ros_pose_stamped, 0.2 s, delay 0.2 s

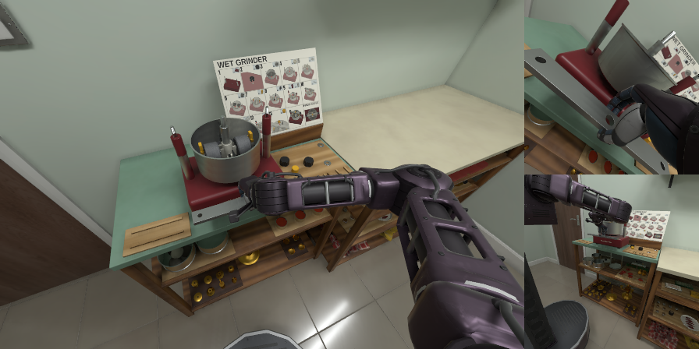R 474 -20 935, 14 4 -99, 95 26 14, 31, tips 13 17 104, 20 61 105, 5 61 105, -9 35 47, -18 35 43. Base. Head -8 46. Camera 131 -13 1395, 69 -9 -72, -14 -99 0
pose: {position: {x: 0.4736, y: -0.0203, z: 0.9348}, orientation: {x: 0.604, y: 0.794, z: 0.058, w: 0.043}}
gripper: {position: 0.0315}
thumb: {thumb_x: 0.0129, thumb_y: 0.0171, thumb_z: 0.1044}
index: {index_x: 0.0201, index_y: 0.0614, index_z: 0.1054}
middle: {middle_x: 0.0054, middle_y: 0.0609, middle_z: 0.1054}
ring: {ring_x: -0.0085, ring_y: 0.0352, ring_z: 0.0471}
little: {little_x: -0.0183, little_y: 0.0351, little_z: 0.0425}
base: {forward: 0.0000, left: 0.0000, turn_left: 0.000}
head: {pan: -0.138, tilt: 0.803}

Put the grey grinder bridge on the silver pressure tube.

pose: {position: {x: 0.4924, y: -0.0137, z: 1.0407}, orientation: {x: 0.597, y: 0.799, z: 0.055, w: 0.041}}
gripper: {position: 0.0170}
thumb: {thumb_x: 0.0137, thumb_y: 0.0329, thumb_z: 0.1004}
index: {index_x: 0.0192, index_y: 0.0532, index_z: 0.1040}
middle: {middle_x: 0.0046, middle_y: 0.0527, middle_z: 0.1028}
ring: {ring_x: -0.0086, ring_y: 0.0354, ring_z: 0.0470}
little: {little_x: -0.0180, little_y: 0.0351, little_z: 0.0424}
base: {forward: -0.0002, left: 0.0001, turn_left: 0.000}
